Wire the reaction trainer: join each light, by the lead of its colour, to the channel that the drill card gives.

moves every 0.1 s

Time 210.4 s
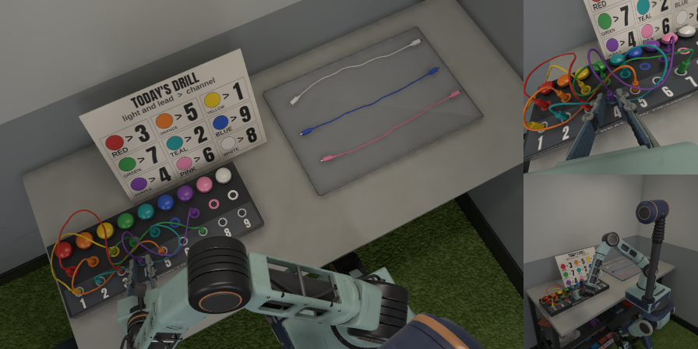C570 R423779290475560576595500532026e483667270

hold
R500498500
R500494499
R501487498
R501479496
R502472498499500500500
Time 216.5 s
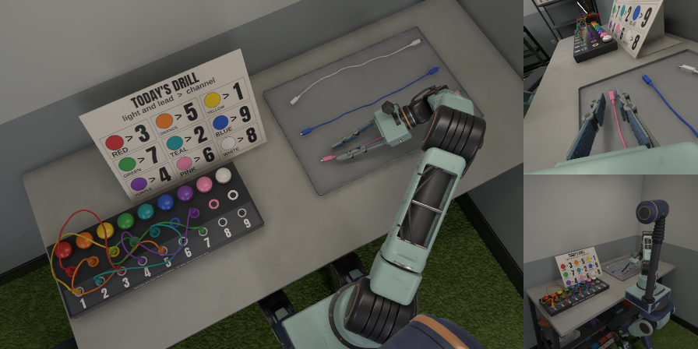C570 R552786371418550473468500595026e586685336

R484513496500499500500
R491510497
R495509499
R498507499
R499505500
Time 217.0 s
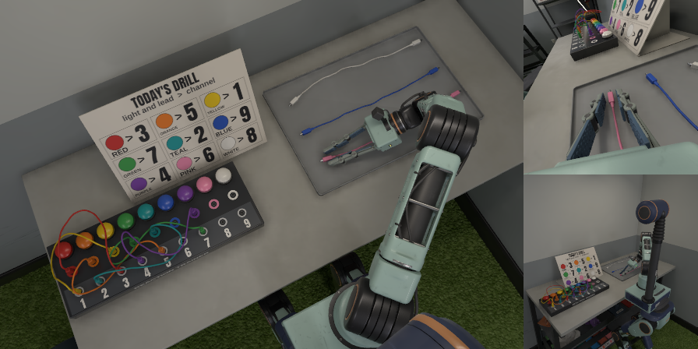C570 R548790370418550472468500595026e584687338

hold
R500503500
hold
R500503500500500499474
hold
hold
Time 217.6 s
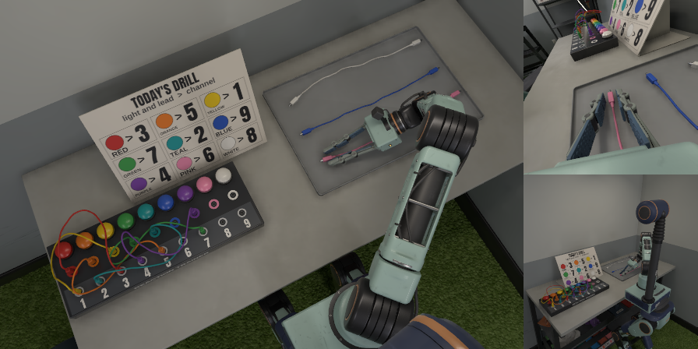C570 R548790370418550472468501595026e584688338

hold
hold
hold
hold
hold
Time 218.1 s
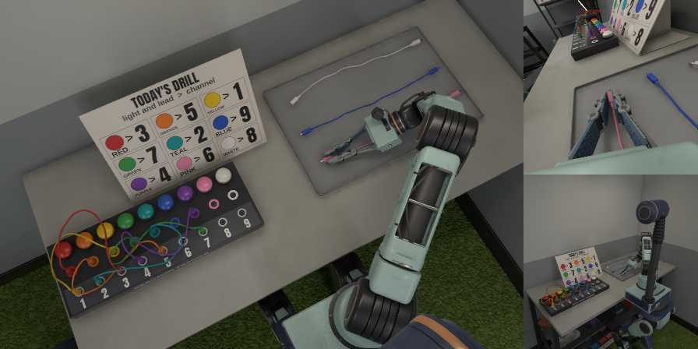C570 R548791369418549471467501594011e584688338

hold
hold
R500499501
R499495502
R498489502501503499500
R497485502501506499500
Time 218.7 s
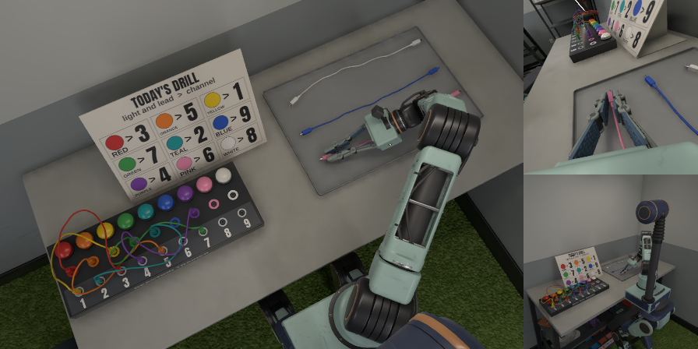C570 R547787370418551475471500596011e584685337

R495486504500510498500
R492490506500513497500
R490493507500515496500
R490494508500517496500
R490495508500518495500
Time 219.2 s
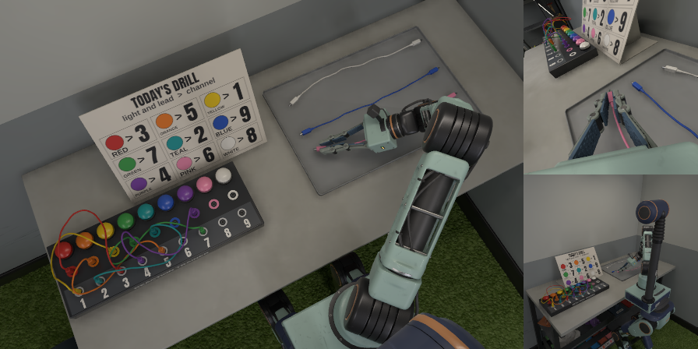C570 R543783374418556498498501600011e581672330

R489496508500518495500
R488495508500518495500
R489495508499518495500
R490496508499518496500
R490496508498518496500
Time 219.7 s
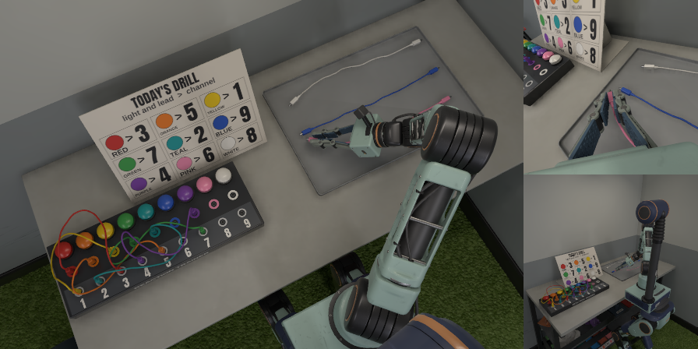C570 R537781378427564525532500595011e576659322

R490496508498518496500
R489495508498518496500
R489495508498518496500
R490495507497518496500
R490496507497518496500
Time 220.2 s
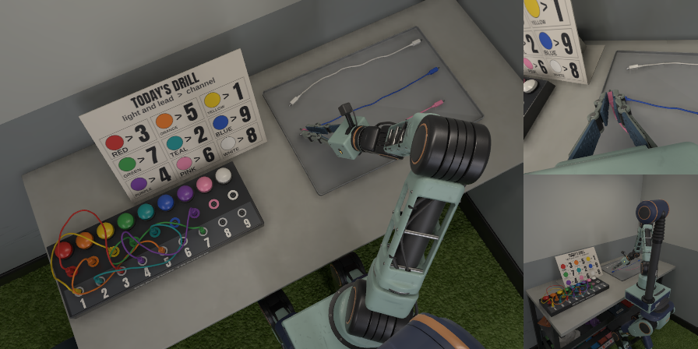C570 R531778382445571544563501578011e567650314

R490496507497518496500
R490496507496518497500
R490495507496518497500
R489494505495517496500
R489494501494517496500
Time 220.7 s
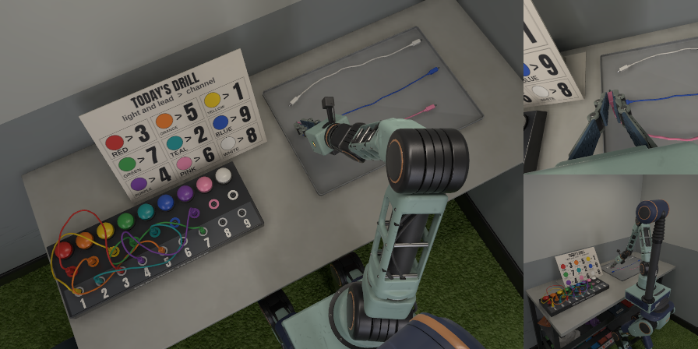C570 R525776385467578553585501553011e556644307

R490492496492516496500
R490491492490515496500
R490490491489514496500
R490490491489514496500
R491489490488514496500
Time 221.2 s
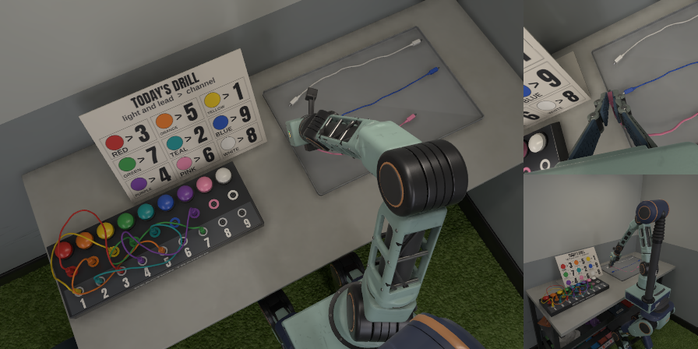C570 R520770380488589544597500526011e552640299

R490490489488514497500
R490490489488513499500
R489490489487513499500e496501503
R490490489487514500500
R489491488487514500500
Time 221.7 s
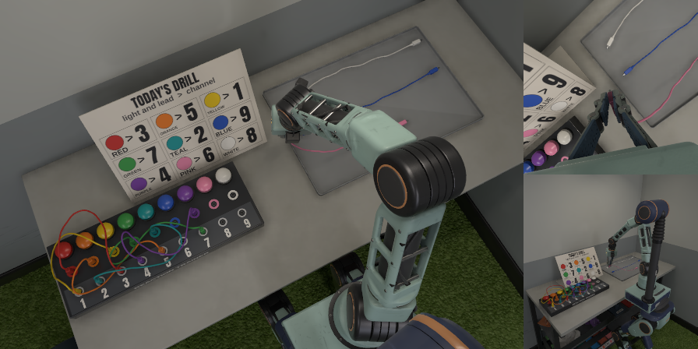C570 R514764374500597523600501499011e551640300

R488492487487513501500
R485493486486511501500
R478496481485508502500
R472499477484506503500
R467502472483503503500
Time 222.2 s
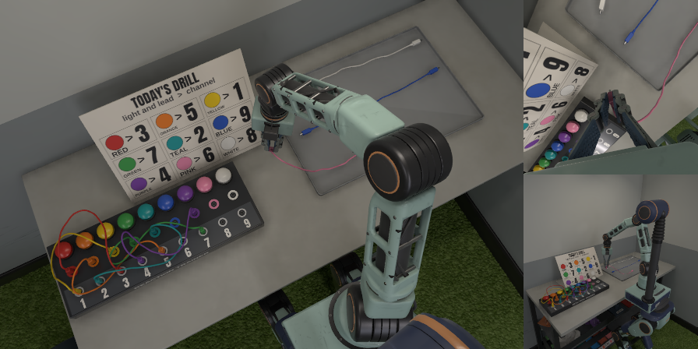C570 R503762363499600495598500482011e549644306

R464504470482501504500
R462505469481501504500
R461505469481501504500
R461505470483501504500
R461505470484502504500
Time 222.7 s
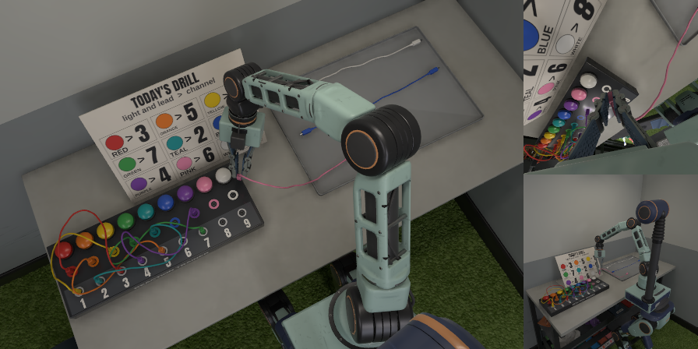C570 R482764346493592462598499481011e544654319

R463506472487506504500
R466508476491508503500
R473510483495509502500
R481511489498508501500
R490511495499505501500
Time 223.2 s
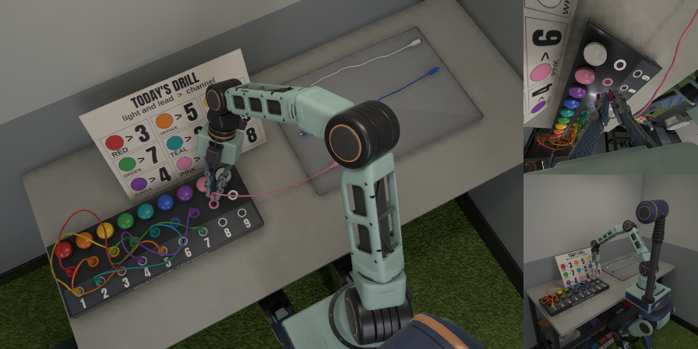C570 R467769335484587452595499468011e539661325

R497508498500502501500
R500504500
hold
hold
hold
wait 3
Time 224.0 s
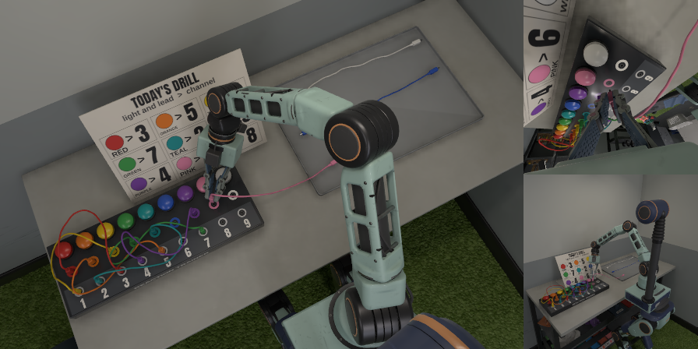C570 R467771335483587453594500467011e539661325

R500506500
R500513500
R499516500
R499515500
R500514500
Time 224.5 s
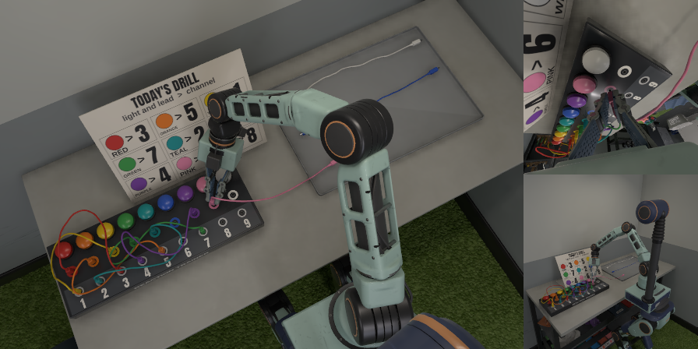C570 R467777335484586452594500467011e537664328

R500514500
R499514500
R499513500
R499512500
hold
hold
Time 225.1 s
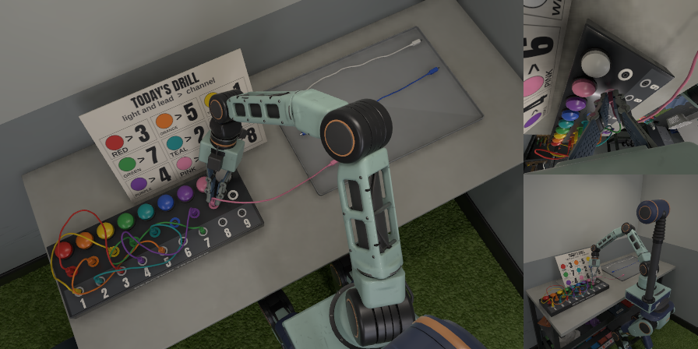C570 R467779335483586451594500467011e537666330

R499506499
R499502499
R499501499
hold
hold
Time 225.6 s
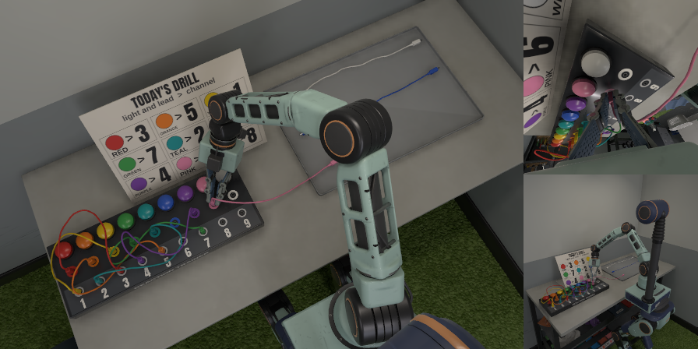C570 R467779335484586452594500467011e537666329

R499501500500500500515
hold
hold
hold
R501497501
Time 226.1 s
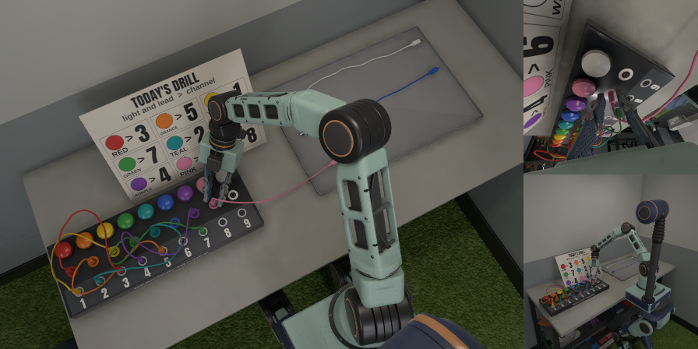C570 R467779335484586452594500467026e537666329

R501494502
R502488505
R503480508
R504473509502501499503
R503470508504502498500
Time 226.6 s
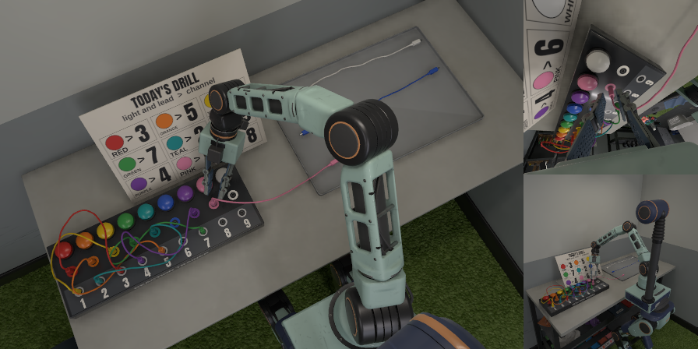C570 R468770338484587454594500466027e539662326

R502469505507503497500
R501471502511505495500
R500472498514506494500
R499473497515507493500
R499474496515507492500
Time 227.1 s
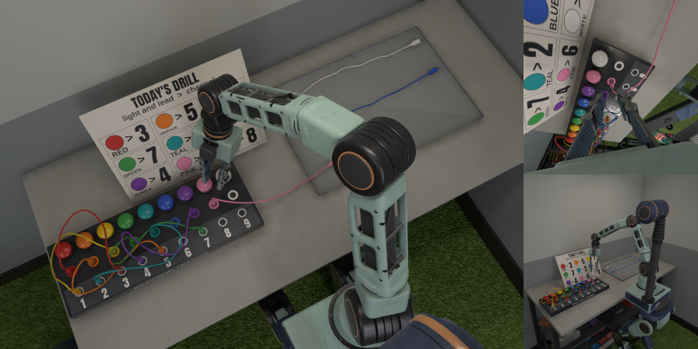C570 R469754339488596476590500457029e539647308

R499475496515507491500
R503478498515507491500
R508485500514507491500
R515495504514508490500
R521506507514508489500
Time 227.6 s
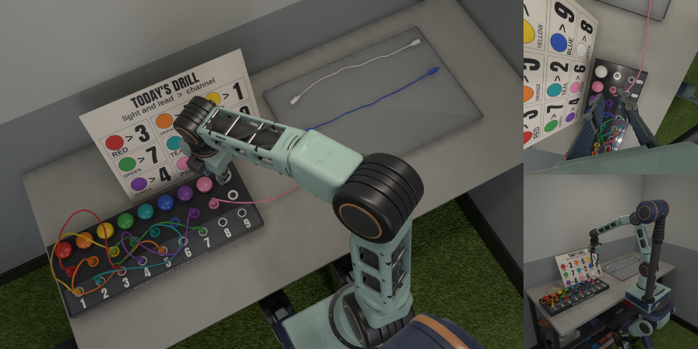C570 R472745339503600505583500445029e536639291

R527513510514508489500
R530517511513507489500
R532519511513508489500
R532519511513508488500
R533519511513508488500
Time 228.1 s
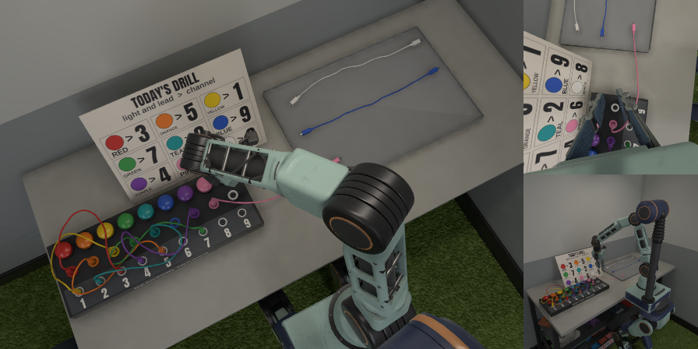C570 R488753345526592528574500433029e532639288

R533520511512508487500
R535520511512508487500
R538519510512508487500
R544519509511508486500
R548520509510507486500
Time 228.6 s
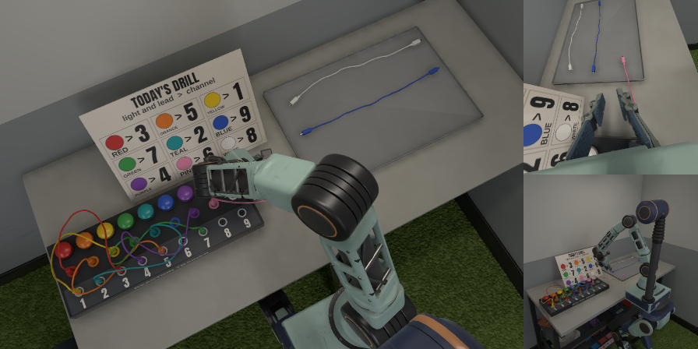C570 R509764352551575542563500422029e522644294

R549521508510507486500
R549522507510507486500
R543522507508506487500
R535523507506505490500
R524520505504503494500
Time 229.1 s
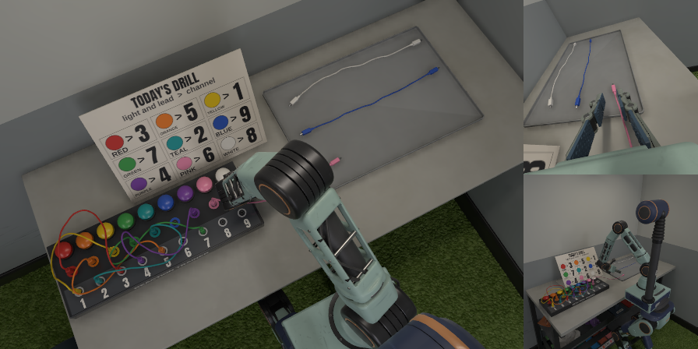C570 R533776357572553546554500416029e509657305

R513515503502501497500
R506509500
R501504500
hold
hold
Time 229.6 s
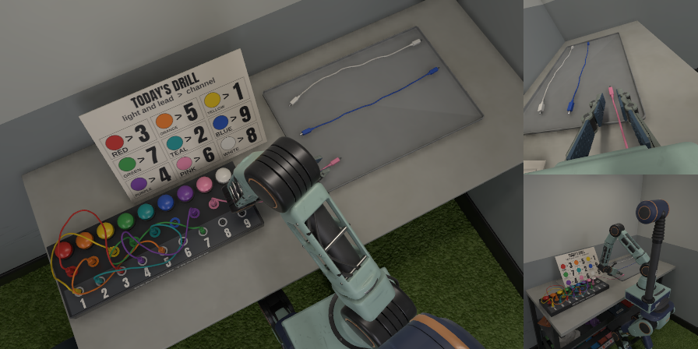C570 R536780357574550546553500415029e507662308

R506504504
R513508508
R519513512500499500500
R521516514
R516516511
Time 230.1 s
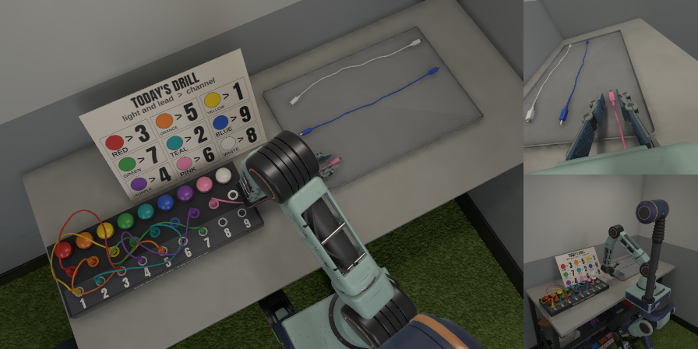C570 R545786363573550546553500415029e507665313

R509513506500499500500
R504510502
R502507501
R500503501
hold
R500503501500500501490
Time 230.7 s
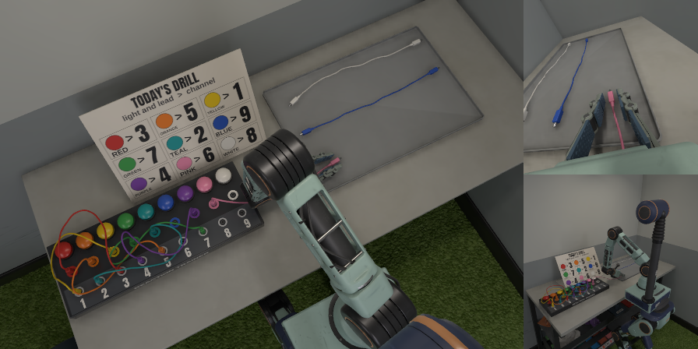C570 R546789364573549547554500416029e506669315

R500503501500500501490
R500503501499500501490
R499503502500499501476
hold
hold
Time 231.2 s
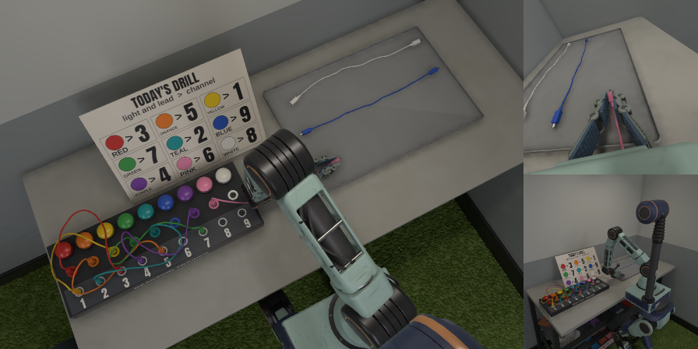C570 R547790364573549547554500416012e506669315

hold
hold
hold
hold
R498499501
R498494501499500501500
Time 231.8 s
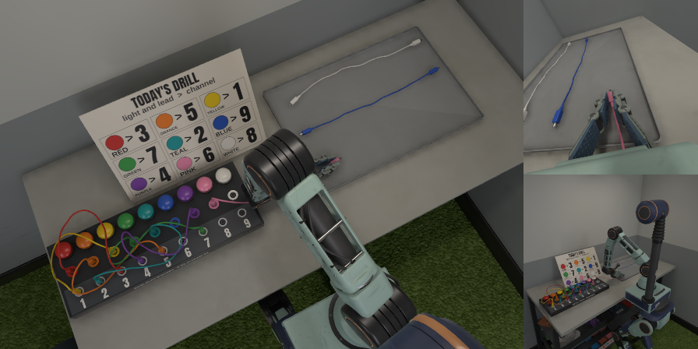C570 R546789364573550547554500416011e506669315

R495485499499500502500
R490476496498500504500
R481470492495500507500
R473468490493501511500
R466467487492501514500
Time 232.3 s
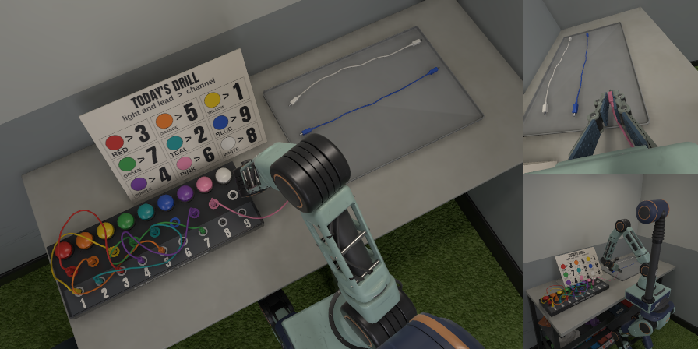C570 R537775360565563542554501416011e516653305

R461467486491501515500
R458466485490501516500
R458466485489500516500
R458466484489500516500
R459466484490501516500
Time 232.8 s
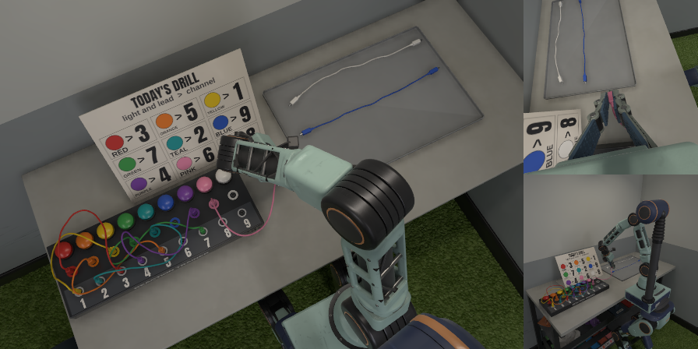C570 R514756351543586527553500415011e533639289

R458466485490501517500
R458467485490501517500
R458466484489501516500
R457466483489500516500
R457468483490500517500
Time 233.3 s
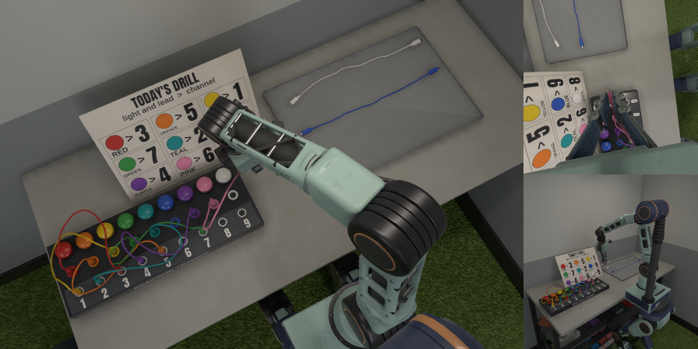C570 R492738342515598509552500415011e540635281

R457468482490501517500
R457468481490502516500
R457468481490502516500
R457469481490501517500
R458471480491501517500
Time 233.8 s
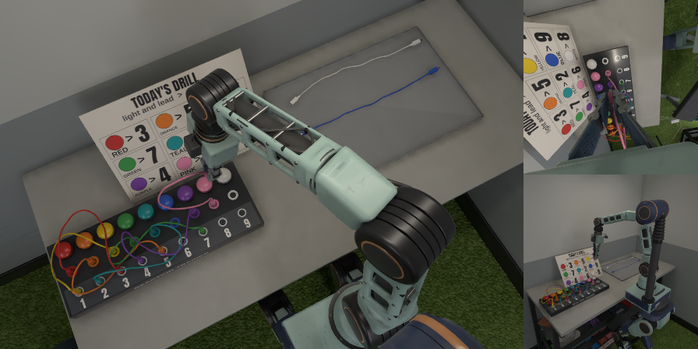C570 R469720331485598491550500413011e542634278

R459477478491502515500
R462486475492502514500
R466501471493502513500
R471514468494503512500
R476525469495503510500
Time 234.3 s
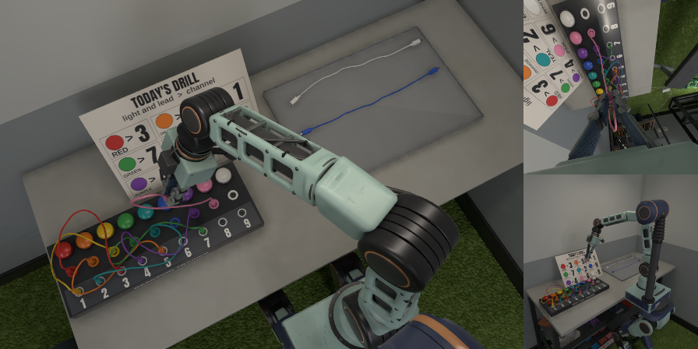C570 R450720315462590480546500411011e543633276

R482532473496503508500
R488536481498502505500
R494538489499501503500
R497540495
R499541499
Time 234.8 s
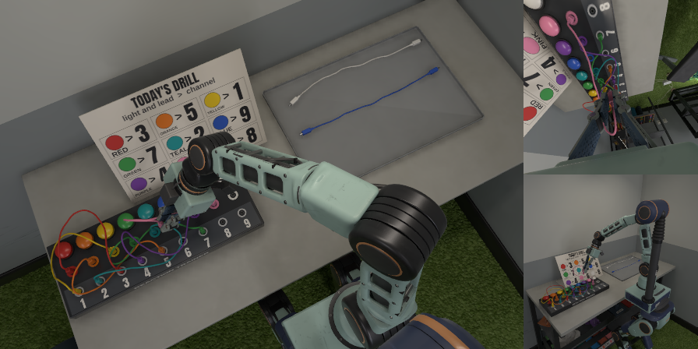C570 R446740308455587478544500410011e540634279

R500541500
R500540500
R501540500
R501539501
R500536501
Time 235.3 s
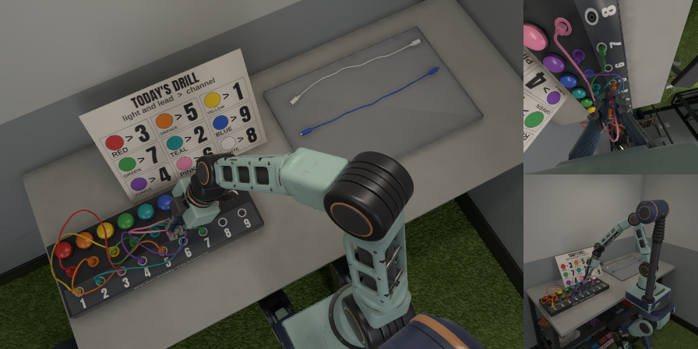C570 R446763308456587478544500410011e534640292

R500531500
R501521500
R501513500
hold
R500501500
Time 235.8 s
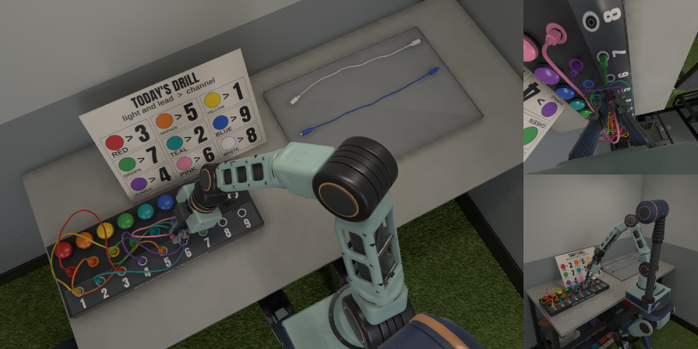C570 R446771308455587478544500410011e531644300

hold
hold
R499505500
R500509500
R501512500
R504512500
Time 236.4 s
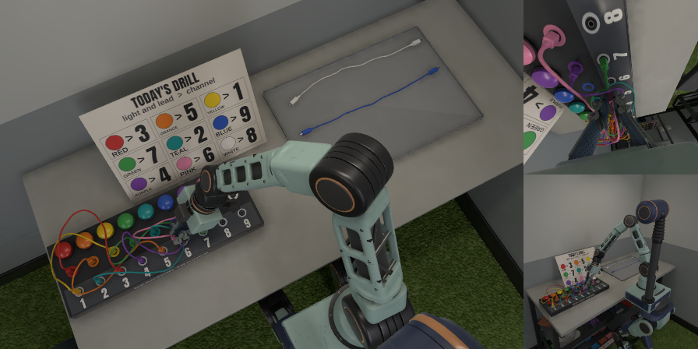C570 R446774308456587478544500410011e530646302

R508508500
R512503500
R513500500
R512500499
R506500500
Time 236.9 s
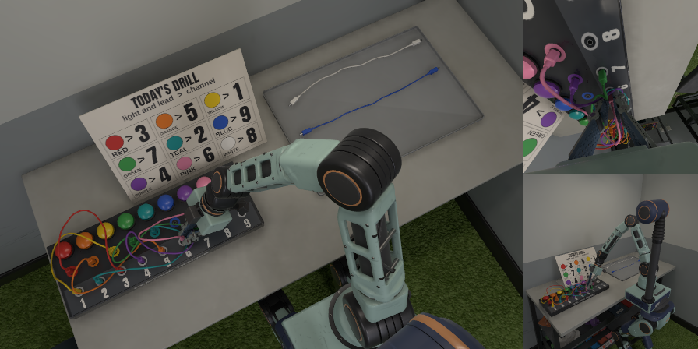C570 R452776308455587478544500410011e533645304

R499500500
R495500500
R494500500
hold
hold
